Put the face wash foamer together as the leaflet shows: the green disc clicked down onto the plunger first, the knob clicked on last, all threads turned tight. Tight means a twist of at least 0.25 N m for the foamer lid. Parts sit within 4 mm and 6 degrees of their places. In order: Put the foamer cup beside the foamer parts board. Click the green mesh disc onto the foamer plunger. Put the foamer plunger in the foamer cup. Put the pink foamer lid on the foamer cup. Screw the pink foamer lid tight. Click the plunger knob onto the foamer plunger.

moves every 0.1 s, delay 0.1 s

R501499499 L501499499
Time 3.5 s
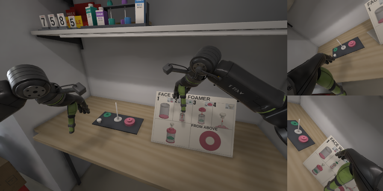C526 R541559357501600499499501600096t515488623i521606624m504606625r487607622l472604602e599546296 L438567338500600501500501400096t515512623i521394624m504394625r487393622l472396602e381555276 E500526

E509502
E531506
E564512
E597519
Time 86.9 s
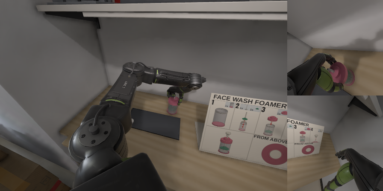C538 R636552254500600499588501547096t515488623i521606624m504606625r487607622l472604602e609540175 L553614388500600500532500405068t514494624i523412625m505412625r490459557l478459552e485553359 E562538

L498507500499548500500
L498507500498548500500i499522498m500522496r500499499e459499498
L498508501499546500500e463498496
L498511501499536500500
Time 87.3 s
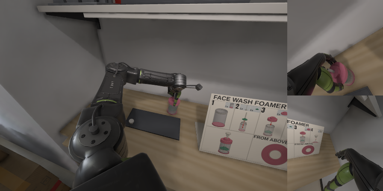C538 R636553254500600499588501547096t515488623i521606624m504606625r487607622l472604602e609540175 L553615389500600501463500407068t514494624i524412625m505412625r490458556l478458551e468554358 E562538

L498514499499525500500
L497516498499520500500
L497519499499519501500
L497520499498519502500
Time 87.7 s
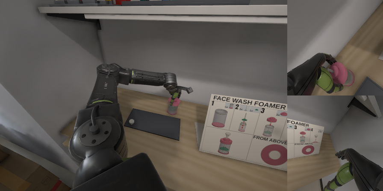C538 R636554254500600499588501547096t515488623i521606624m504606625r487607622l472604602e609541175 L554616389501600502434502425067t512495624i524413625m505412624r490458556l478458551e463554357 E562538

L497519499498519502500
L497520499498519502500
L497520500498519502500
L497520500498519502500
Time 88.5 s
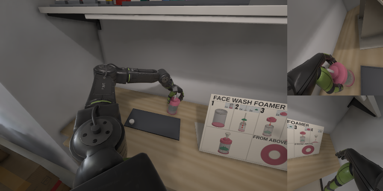C538 R636553254500600499588500547096t515488623i521606624m504606625r487607622l472604602e610540176 L554616389501600501405502470068t513496624i524413625m505413624r490458556l478458551e461555357 E562538

L498520499499519502500
L498520499498520502500
L498520499498519502500
L498520498499515502500
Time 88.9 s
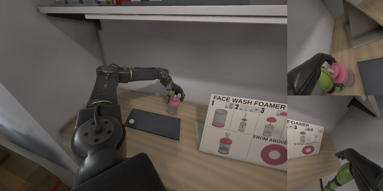C538 R636553254500600499588500547096t515488623i521606624m504606625r487607622l472604602e610540175 L554616390502600501400502496067t517496624i523413625m505414623r490458556l478458551e464556357 E562538

L501501502500497500500
hold
hold
Lt505453489m500522496r500499500
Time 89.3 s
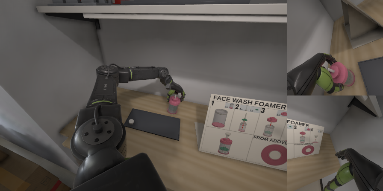C538 R636554254500600499588501547096t515488623i521606624m504606625r487607622l472604602e609540174 L554616389502600501400502493068t515495624i524413625m506413624r490458556l478458551e462555356 E562538

hold
Lt503466495i498515499m500516498
L499501498t500490500i500504500m500505500r500501500
Lt500501500i500499500m500499500
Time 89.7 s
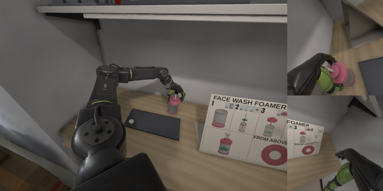C538 R636554254500600499588501547096t515488623i521606624m504606625r487607622l472604602e609540174 L554616389502600501400502494069t515495624i524412625m506412624r490457556l478458551e462555356 E562538

L499500498t500504500i500497500m500497500
L498498498t500506499i500495500m500495500
L499488498t500513499i499489500m500486500r500501502l500501501
L500476498t500508500r500501506l500502505
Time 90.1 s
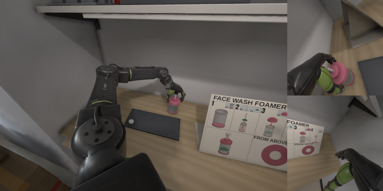C538 R635554253500600499588501547096t515488623i521606624m504606625r487607622l472604602e609540174 L553614389502600500400502494083t515503624i524405625m506405625r490458557l478459551e461555356 E562538

L500465498t500503501i500496500m501495501r500501505l500501504
L497461498t500498501m501502501l501501506
L490467494500502501500t500497500r500500502
L479476490500504501500t500498500m500502500r500500502l501501504
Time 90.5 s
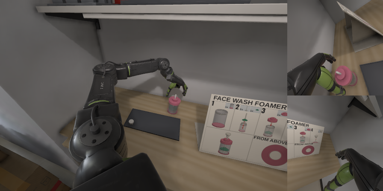C538 R635554253500600499588501547096t515488623i521606624m504606625r487607622l472604602e609540174 L551600388501600501400501495090t515506624i524401625m506400625r490459562l479461557e459553355 E562538

L466487485499505500500r500500502l500500502
L456496481499506500500r500500502
L452503479500506500500r500500502
L452506479500507500500
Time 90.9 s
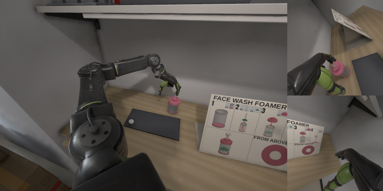C538 R635553253500600499588501547096t515488623i521606624m504606625r487607622l472604602e609540174 L534598381501600501400501503089t515505624i524401625m506401625r490459565l478461559e443553349 E562538

Re500500500 L453508479499507501500r500500501e464504478
L454510480499506501500e466506476
L455512480499506501500e467505474
L454513479499507501500e469504472
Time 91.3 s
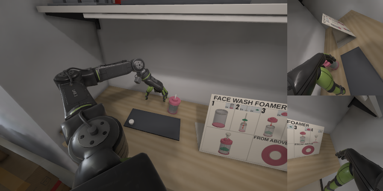C538 R636553254500600499588501547096t515488623i521606624m504606625r487607622l472604602e609540174 L514602373500600500401500512089t515505624i524401625m506401625r490459565l479461559e427555338 E562538

L454514480499507500500
L455515481500506500500
L456518481500506501500
L460519482499506501500
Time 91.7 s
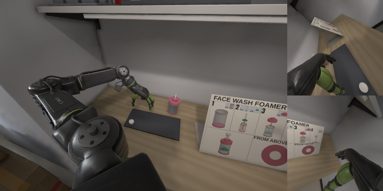C538 R636554254500600499588501547096t515488623i521606624m504606625r487607622l472604602e609540174 L494610365500600500402500522089t515505624i524401625m506401625r490459565l479461559e415556325 E562538

L467519485499505501500
L475517488500504500500
L484514492500503500500e494506489
L492510496500502500500
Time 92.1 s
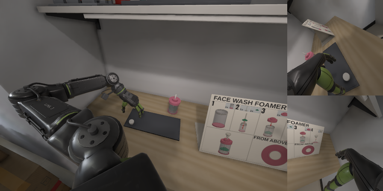C538 R636554254500600499588501547096t515488623i521606624m504606625r487607622l472604602e609540174 L483618360500600500404500528089t515505624i524401625m506401625r490459565l479461559e410558317 E562538

L497506498
L499504499
L499501499500500501500
L500499499
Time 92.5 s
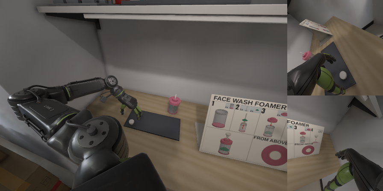C538 R636554254500600499588501547096t515488623i521606624m504606625r487607622l472604602e609540174 L482620360499600500404500529089t515505624i524401625m506401625r490459565l479461559e410559317 E562538

hold
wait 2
L500500499t500498500i500502500m500501500
L501508500t500487500i500513500m500512500
L502517500
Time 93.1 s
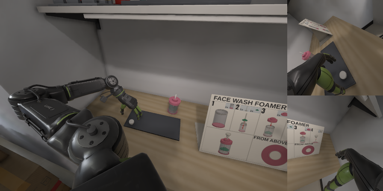C538 R636554254500600499588501547096t515488623i521606624m504606625r487607622l472604602e609540174 L482621360499600500404499529086t515504624i524403625m506402625r490459565l479461559e411559317 E562538

L501522500t500488500i500512500m500512500
L500523499t500489500i500511500m500512500
L500518499t501490500i499506500m500505500
L500511499t500497500i500504500m500504500
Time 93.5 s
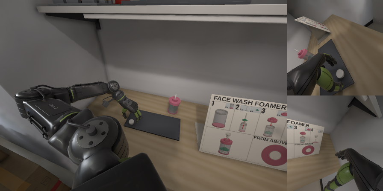C538 R636554254500600499588501547096t515488623i521606624m504606625r487607622l472604602e609540174 L483631360499600499404499529053t515488624i524420625m506419625r490459565l479461559e412560320 E562538

L500506499t500498500i500503500m500503500
L500503498t501484497i499510499m500511498r500500498l500500498
Lt499500500i500501500m500501500r500500501l501500500
L500499499t500503500m500499500
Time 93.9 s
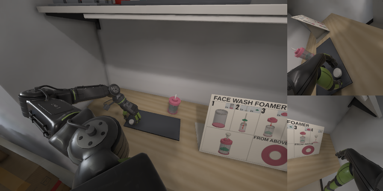C538 R636554254500600499588501547096t515488623i521606624m504606625r487607622l472604602e609540174 L483634360499600500404499529036t516477623i523427625m506426624r490459565l478461558e412561320 E562538

Lm500496501l500500501
hold
Lt500495500i500505500m500505500
L499499499i500505500
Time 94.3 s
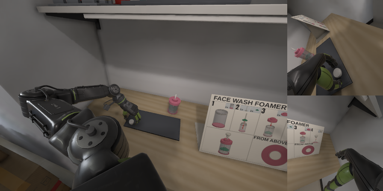C538 R636554254500600499588501547096t515488623i521606624m504606625r487607622l472604602e609540174 L483634360499600500404499529046t515484624i524423625m506423625r490459566l479461559e412561320 E562538

Li500505500m500505500
L499499498t500496500i500505500m500505500
Lt500497500i500505500m500505500
Lt500497500i500505500m500505500
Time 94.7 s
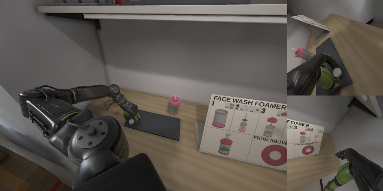C538 R636554254500600499588501547096t515488623i521606624m504606625r487607622l472604602e609540174 L483634360499600500404499529033t515478624i524430625m506430625r490459566l478461559e412561320 E562538

Lt500497500i500505500m500505500
Lt500496500i500505500m500505500
Lt500499500i500505500m500505500
Lt500494499i499503499m500503499r500500499
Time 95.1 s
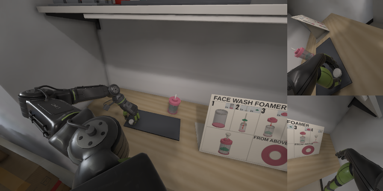C538 R636554254500600499588501547096t515488623i521606624m504606625r487607622l472604602e609540174 L483634360499600500404499529026t515476624i524435626m506435626r490459566l478461559e412561320 E562538

Lt501480494i499508497m500508496r500500497l501500498
Lt503467488i498514495m499513493
L500497499t504465486i498516494m499515492r500500497l501500497
L501488499i497517494m499517493r500500497
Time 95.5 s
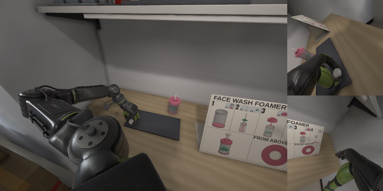C538 R636554254500600499588501547096t515488623i521606624m504606625r487607622l472604602e609540174 L483634360499600500404499529022t515473624i524436625m506436625r490459564l479461558e412560320 E562538

L503477500l500500498
L514468504500499500500i497518494r500500497l500500498
L526464509500498500500l500499498e509496515
L535464514500497500500r500500497l500499498e515499522
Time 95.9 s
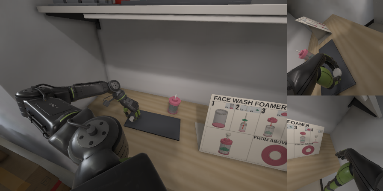C538 R636554254500600499588501547096t515488623i521606624m504606625r487607622l472604602e609540174 L487623362499600500404499528022t515473624i524436625m506436625r490460560l479461555e414558322 E562538

L540467516500497500500
L542471517500497499500i497518493r500499497l500499498
L543474516500497500500
L543474516500497500500
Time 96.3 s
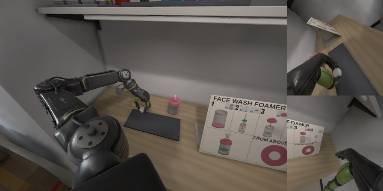C538 R636555254500600499588501547096t515488623i521606624m504606625r487607622l472604602e609541174 L504611369500600499403500524022t515473624i524436625m506436625r491459557l479459552e424557335 E562538

L543475516501497500500r499499499l500499499
L543476516501497499500
L545477516501497499500
L545479517501497500500
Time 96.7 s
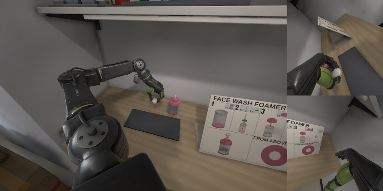C538 R636554254500600499588501547096t515488623i521606624m504606625r487607622l472604602e609541174 L523600377500600499402500519022t515473624i524436625m506436625r490458556l478458551e439554347 E562538

L545480517501497500500
L543483517501497499500
L541486516
L534491512501498500500
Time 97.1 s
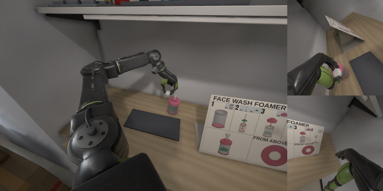C538 R636554253500600499588501547096t515488623i521606624m504606625r487607622l472604602e609541173 L543593385500600500401500515022t515473624i524436625m506436625r490458556l478458551e457551355 E562538

L525497508501498500500
L515502505
L508504503
L503504501500499499500
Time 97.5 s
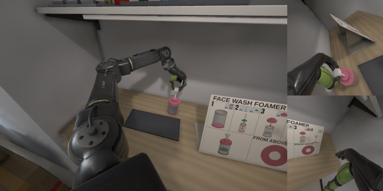C538 R635554253500600499588501547096t515488623i521606624m504606625r487607622l472604602e608541173 L553593389500600500401500513022t515473624i524436625m506436625r490458556l478458551e465551356 E562538

L501502499
hold
L499499498
L499499498
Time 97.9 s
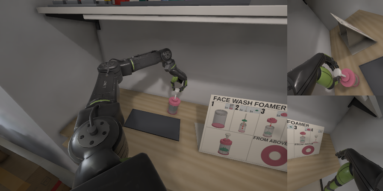C538 R635554253500600499588501547096t515488623i521606624m504606625r487607622l472604602e609541173 L554594389501600500401501512022t515473624i524436625m506436625r490458556l478458551e465551356 E562538

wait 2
L499501499
L498503499
L498503499
L499503498
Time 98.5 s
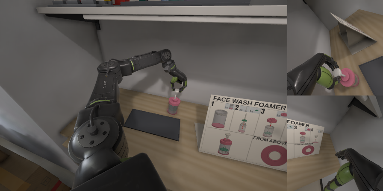C538 R635554253500600499588501547096t515488623i521606624m504606625r487607622l472604602e609541173 L553595389501600500401501512022t515473624i524436625m506436625r490458556l478458551e465552356 E562538

L499504498
L499504498
L499504499
L499504499
